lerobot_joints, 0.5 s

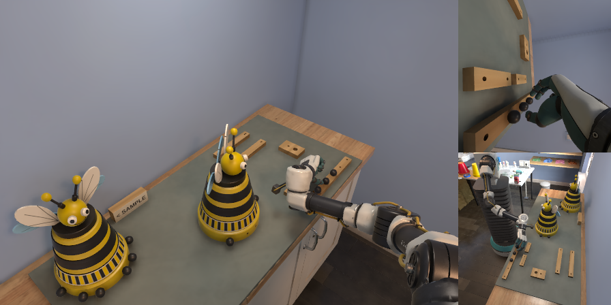R joints -3 53 65 -10 -75 54, 240 -776 78, -56 -42 -71, 41 -89 21, 34, tips 14 22 125, 24 71 126, 6 72 125, -10 40 66, -21 39 59. Torso joints 441. Base. Camera 221 181 928, 28 -72 -63, -94 -35 -1
{"j1.pos": -2.6, "j2.pos": 52.7, "j3.pos": 64.7, "j4.pos": -10.1, "j5.pos": -75.1, "j6.pos": 54.2, "grip.pos": 35, "thumb_x.pos": 14.5, "thumb_y.pos": 22.3, "thumb_z.pos": 124.6, "index_x.pos": 24.0, "index_y.pos": 71.1, "index_z.pos": 125.5, "middle_x.pos": 6.0, "middle_y.pos": 71.6, "middle_z.pos": 125.3, "ring_x.pos": -9.7, "ring_y.pos": 40.2, "ring_z.pos": 65.8, "little_x.pos": -21.4, "little_y.pos": 39.3, "little_z.pos": 59.4, "t1.pos": 441.3, "forward.pos": 0.0, "left.pos": 0.0, "turn_left.pos": 0.0}

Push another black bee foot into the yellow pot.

{"j1.pos": -2.8, "j2.pos": 52.5, "j3.pos": 62.3, "j4.pos": -10.5, "j5.pos": -72.6, "j6.pos": 55.0, "grip.pos": 35, "thumb_x.pos": 14.6, "thumb_y.pos": 22.3, "thumb_z.pos": 124.6, "index_x.pos": 24.0, "index_y.pos": 71.1, "index_z.pos": 125.5, "middle_x.pos": 5.9, "middle_y.pos": 71.6, "middle_z.pos": 125.3, "ring_x.pos": -9.7, "ring_y.pos": 40.1, "ring_z.pos": 65.6, "little_x.pos": -21.4, "little_y.pos": 39.6, "little_z.pos": 59.5, "t1.pos": 441.3, "forward.pos": 0.0, "left.pos": 0.1, "turn_left.pos": 0.0}
